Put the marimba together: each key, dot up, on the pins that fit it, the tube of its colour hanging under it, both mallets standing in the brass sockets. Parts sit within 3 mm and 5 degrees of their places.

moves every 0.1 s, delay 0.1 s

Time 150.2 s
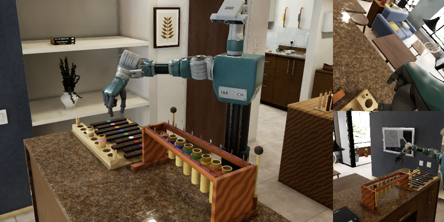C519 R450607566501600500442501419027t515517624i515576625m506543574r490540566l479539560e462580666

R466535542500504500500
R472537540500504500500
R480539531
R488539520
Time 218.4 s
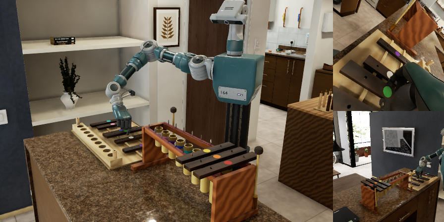C519 R452654632500600500556500417015t515525624i515567625m507544568r490540561l479540555e481562701

R501486500
Rm500500497r500501497l500501498
R501499499
hold
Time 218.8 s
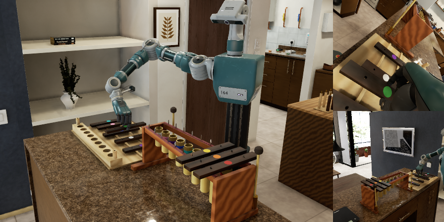C519 R452649632500600500556500417015t515525624i515567625m507544566r490540558l479541553e483560702

R502498498m500501498r499501499l500501498
R506491493
R509481485
R513470476r500502499
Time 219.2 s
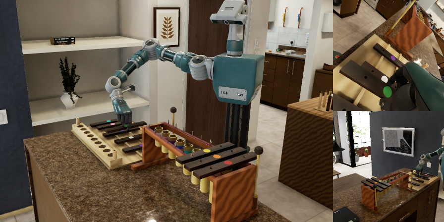C519 R453647630501600500556500417015t515525624i515567625m507545563r490542556l478542551e483560702

R516461468
R519455463
R520453461
R520453461
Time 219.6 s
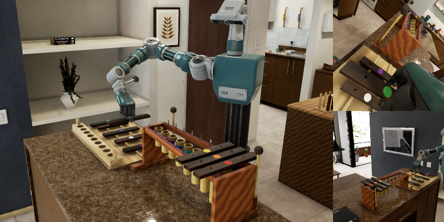C519 R459631617500600500556500417015t515526624i515567625m507545563r490543556l478542551e483559702

R520453461499500499500
R520452461
R520452460
R522455459
